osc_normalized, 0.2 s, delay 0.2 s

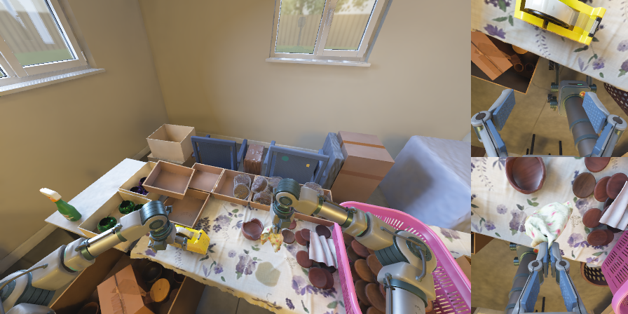R 479 -182 968, 1 0 -100, 1 -100 0, 2. L 449 225 922, 0 0 -100, 0 -100 0, 96. Base. Head -3 37. Camera 140 -4 1591, 79 -4 -61, -5 -100 0

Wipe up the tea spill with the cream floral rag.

[-0.012, -0.003, -0.171, 0.000, 0.000, 0.000, 0.90, 0.000, 0.000, 0.000, 0.000, 0.000, 0.000, -1.00, 0.000, 0.000, 0.000, 0.000, 0.000]
